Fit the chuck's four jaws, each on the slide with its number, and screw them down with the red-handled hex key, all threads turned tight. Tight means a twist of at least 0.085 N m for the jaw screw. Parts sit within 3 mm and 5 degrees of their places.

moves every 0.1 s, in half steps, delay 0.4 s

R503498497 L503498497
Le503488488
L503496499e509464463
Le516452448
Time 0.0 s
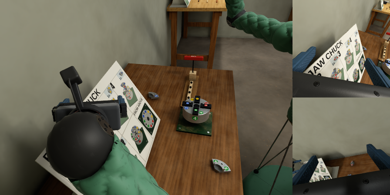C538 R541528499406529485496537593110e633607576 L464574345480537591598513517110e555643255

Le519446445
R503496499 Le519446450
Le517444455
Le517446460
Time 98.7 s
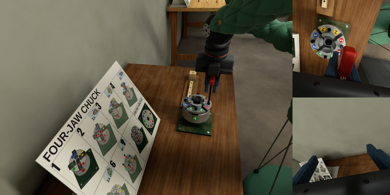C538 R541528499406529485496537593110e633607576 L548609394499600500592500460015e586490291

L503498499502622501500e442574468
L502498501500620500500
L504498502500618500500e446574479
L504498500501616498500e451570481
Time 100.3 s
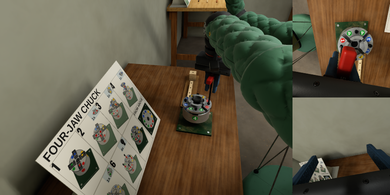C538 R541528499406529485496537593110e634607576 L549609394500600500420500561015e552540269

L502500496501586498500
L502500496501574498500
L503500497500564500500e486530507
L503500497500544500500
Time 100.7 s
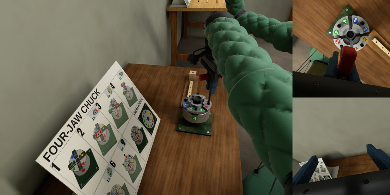C538 R541528499406529485496537593110e634607576 L549609394500600499491501600015e548550269

hold
hold
L503498497498494499500
L503496499498486499500
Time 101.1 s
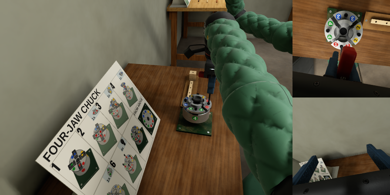C538 R541528499406529485497537593110e634607576 L549609394500600500542500591015e545557268

L503484499500482500500
L503474499500482500500
L503474499500468500500e505480504
L500484500500448500500e508472508
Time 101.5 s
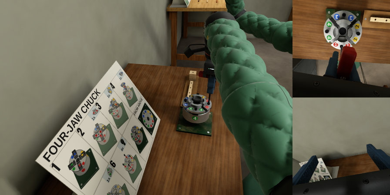C538 R541528499406530485497537593110e634607576 L549609394500600499540501592015e545557268

L499490502500426500500e509468508
L498492506499408502500e509464510
L497492507499396502500e512458514
L494490508501388503500e515452515
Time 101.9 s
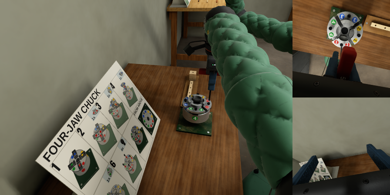C538 R541528499406529485497537593110e634607576 L549605394501600499515501599015e547552269

L494492508501384503500e514452517
L496492509500382500500e515450522
L496494509500382500500e516450524
L494494508500382500500e519450526
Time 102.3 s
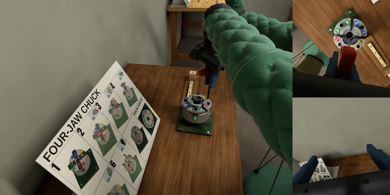C538 R541528499406530485497537593110e634607576 L547604396500600499444501583015e551542271

L493494510499382502500e521448527
L493494510501382503500e522446529
L495494511501382503500e523444532
L494496508502384501500e527444533
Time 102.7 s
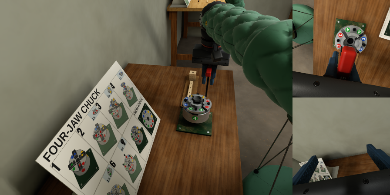C538 R541528499406529485497537593110e634607576 L546603398501600499401501512015e555530274

L494496508500384500500e529444539
L494496508500384500500e530444541
L496494509502384501500e533442545
L496496509502384501500e535442550
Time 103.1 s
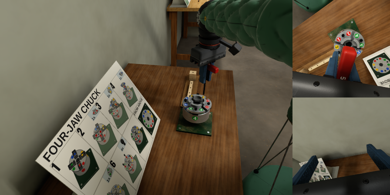C538 R541528499406529485497537593110e634607576 L544603401500600500427500432015e562517280

L494496508500384500500e539440556
L494496508500388500500e539444560
L494494508499396502500
L495496507499410502500e511482535
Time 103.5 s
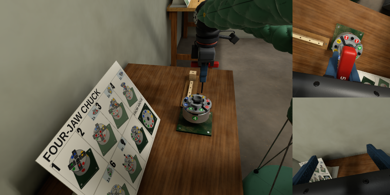C538 R541528499406529485497537593110e634607576 L543603404500600500505500400015e571503288

L498496506502430501500e497498523
L497498501502448501500
L500496500500472500500
hold
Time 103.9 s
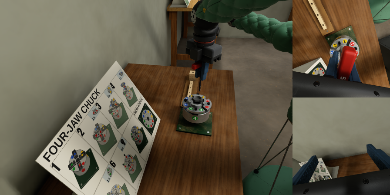C538 R541528499406529485497537593110e633607576 L541602406500600499572500430015e579493297

hold
hold
L503512499502510501500
L504524502502518501500
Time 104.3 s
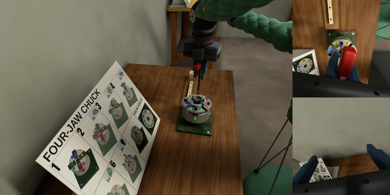C538 R541528499406529485496537593110e633606576 L541602406500600500587500450015e580492299

L504522502499514502500
L503512499
L503506499
L503504497
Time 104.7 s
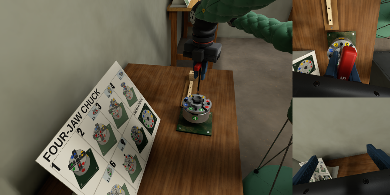C538 R541528499406529485497537593110e633606576 L541605407500600500583500444015e578493299

L502504496
L501504498
hold
hold
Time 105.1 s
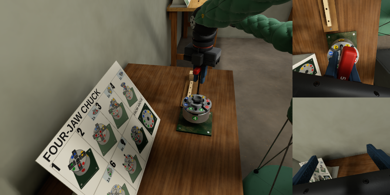C538 R541528499406529485496537593110e634606576 L541607407499600500582501443015e577494300

L501498498502546501500e469532487
L501498498502594501500
L501498498500616500500e434574461
L501498498501616498500e437572469
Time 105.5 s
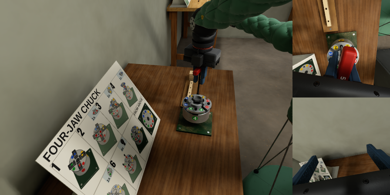C538 R541528499406529485497537593110e633606576 L541608407500600500582500443015e577494300

L502498501500614500500
L504498500502612501500e447572477
L504498500500614500500
L504498500500616500500e452570484
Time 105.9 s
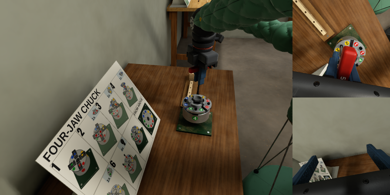C538 R541528499406530485497537593110e633606576 L541608407500600500520500402015e566507291

L503498499500614500500e456566490
L504498500500614500500e460566492
L504500500501614498500e462566492
L503500497501612498500
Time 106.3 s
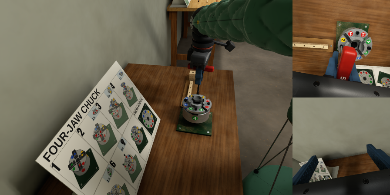C538 R541528499406529485497537593110e634607576 L541608407499600500449500414015e559517287

L503500497500614500500e465562496
L503500497500612500500
L505498498500614500500e471556503
L503500497500616500500
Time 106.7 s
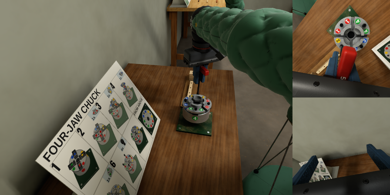C538 R541528499406530485497537593110e634607576 L541608407500600501400500492015e550533282

L503498497500614500500e476552505
L503498497500614500500
L503498497500614500500e478550506
L502498496500616500500
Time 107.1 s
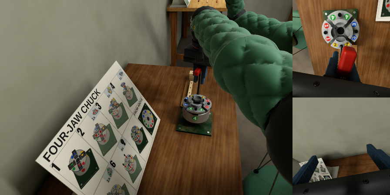C538 R541528499406530485497537593110e634606576 L541608407500600501420500560015e546541281

L502498496500616500500e481550505
L502500496500614500500e484544506
L502500496500614500500
L502498496500606500500e485540509
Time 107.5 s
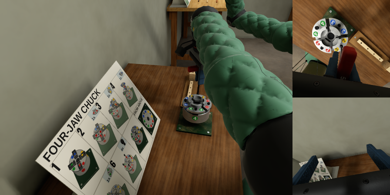C538 R541528499406529485497537593110e634606576 L541608407500600500503500600015e541554281

L502490496500558500500
L503484497500504500500
L503484497500446500500
L503492499500406500500e507470503
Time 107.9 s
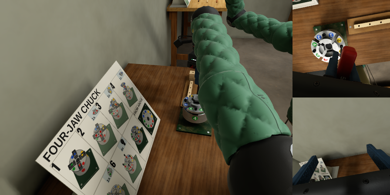C538 R541528499406530485497537593110e634607576 L541608407500600500575500566015e539562281

L502496501500388500500e511460505
L502498501500384500500
L503498499500384500500e513460506
L503496499500386500500
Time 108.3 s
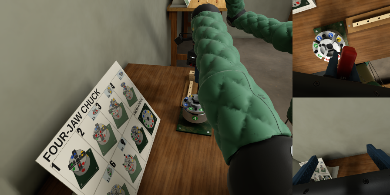C538 R541528499406529485496537593110e634606576 L541606407501600500553500585015e540558281

L503496499500384500500e514458508
L503498499500386500500
L501496498500386500500e517456507
L501496498500384500500
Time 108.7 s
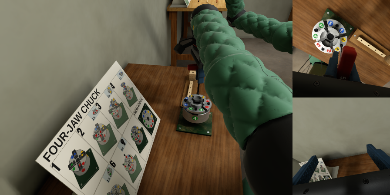C538 R541528499406530485497537593110e634607576 L541606407501600500470500595015e543549281

L501496498500386500500e520452513
L501498498500384500500
L501496498500386500500e523450518
L501498498500386500500
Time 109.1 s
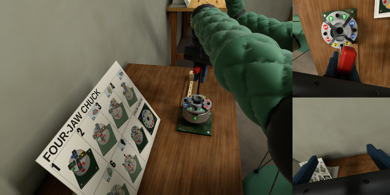C538 R541528499406529485497537593110e634607576 L541606407500600500409500541015e548539281

L501496498500382500500e527444523
L501498498500380500500
L501496498502380501500e534440528
L502498496502378501500
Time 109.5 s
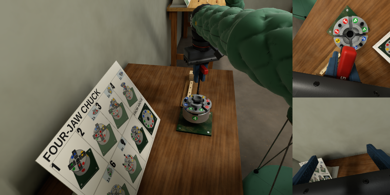C538 R541528499406530485497537593110e634607576 L541607407500600500409500458015e554527284

L502496496500378500500e539436536
L502498496500378500500
L503496497500380500500e545436548
L503498497500378500500e551434553
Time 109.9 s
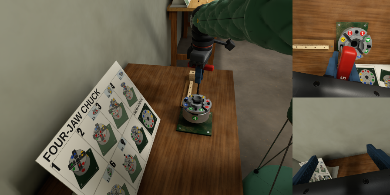C538 R541528499406529485497537593110e634607576 L541607407499600501475501403015e562513288

L502496496500396500500
L502496496500446500500
L502496496502484501500
hold
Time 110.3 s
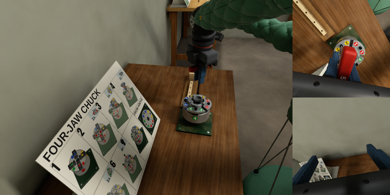C538 R541528499406530485497537593110e634606576 L541607407500600500551500414015e570502294

L501498498500500500500
L503498499500484500500
L504498500500448500500e522472540
L505498498500430500500
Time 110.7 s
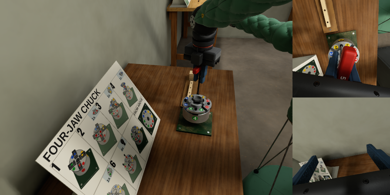C538 R541528499406530485497537593110e633606576 L541607407499600501578501438015e577495298

L504498500500456500500
L502500496
L498502495500498500500
L500504496
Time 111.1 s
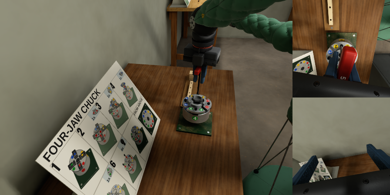C538 R541528499406530485497537593110e634606576 L541607407500600500591500459015e579492301

L503504499
hold
L503500499
hold
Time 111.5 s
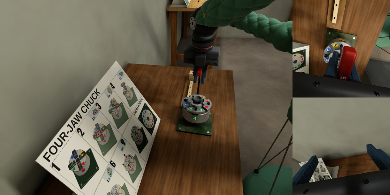C538 R541528499406530485497537593110e633606576 L541608407500600500596500470015e582489304

hold
L501500498500550500500e463534484
L501498498500600500500
L501498498500620500500e425576451
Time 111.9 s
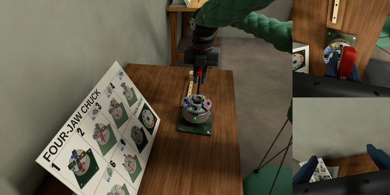C538 R541528499406529485497537593110e634606576 L541608407500600500595500470015e582489305

L501498498503622499500e429576457
L502498501503620499500
L502498501500620500500e437578469
L504498502500620500500e444574478
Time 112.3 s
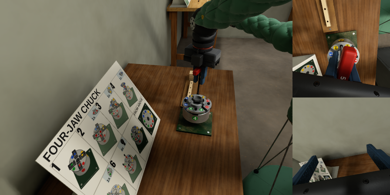C538 R541528499406530485497537593110e633607576 L541608407499600499572500431015e577495300

L504498500500622500500e446574479
L504498500500622500500e448574480
L503500499501620498500e452574484
L504500500501620498500
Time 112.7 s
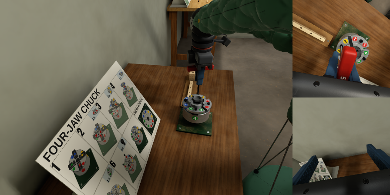C538 R541528499406530485496537593110e634606576 L541608407499600500493500400015e565509290

L505500498501620498500e460570492
L503500497500618500500
L503498497500618500500e466560498
L503498497500616500500
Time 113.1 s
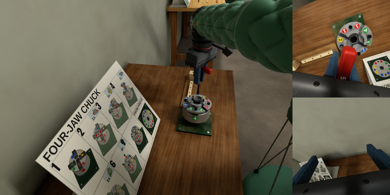C538 R541528499406529485496537593110e634606576 L541608408500600500418500443015e556523285

L503500497500612500500e471556503
L503500497500614500500
L503498497500612500500e476552505
L504498495500616500500
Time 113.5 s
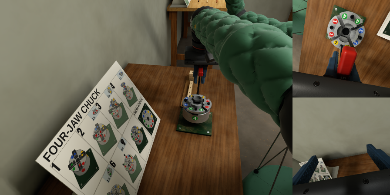C538 R541528499406529485496537593110e634606576 L541608408500600501407500536015e547539282

L504498495500616500500e480550507
L502500496500614500500
L502498496500614500500e481546509
L502498496500614500500
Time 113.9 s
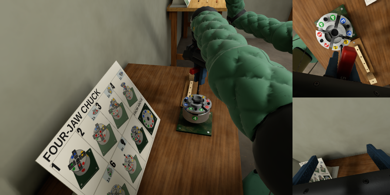C538 R541528499406530485497537593110e634606576 L541608407500600500465500594015e543549281

L502498496500612500500e483544508
L502496496500590500500
L503488499500540500500
L503482499500480500500
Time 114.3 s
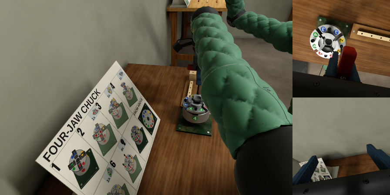C538 R541528499406529485497537593110e634606576 L541608407500600500537500593015e541556281

L503486499499428502500e507468503
L503494499500394500500e511460505
L503496499500386500500
L503498499500384500500e511464505
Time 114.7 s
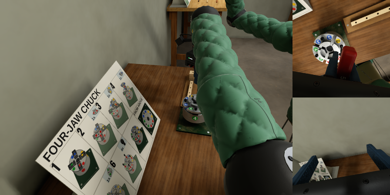C538 R541528499406530485497537593110e634606576 L541607407500600500572500570015e539561281

L503498499500386500500e513460506
L503496499500382500500e517452507
L501496498500384500500
L501498498500384500500e516458509
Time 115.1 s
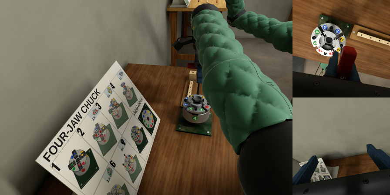C538 R541528499406529485497537593110e634606576 L541606407500600500511500599015e541554281

L501498498500386500500
L502496501500384500500e519452512
L500496500500386500500
L501496498500386500500e523448517
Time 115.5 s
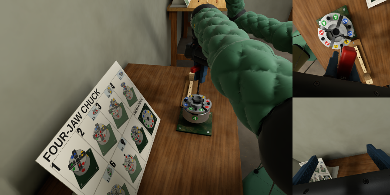C538 R541528499406529485497537593110e634606577 L541607407501600500424501565015e546542281

L502498496500380500500
L502496496500380500500e528446521
L501498498500380500500
L501496498500380500500e531442529
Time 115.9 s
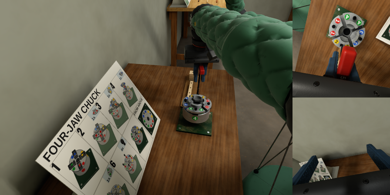C538 R541528499406529485497537593110e634606576 L541607408501600500400501496015e550534283

L502498496500378500500
L502496496499378502500e539436536
L502498496499380502500e543436542
L503496497502380501500e546436546
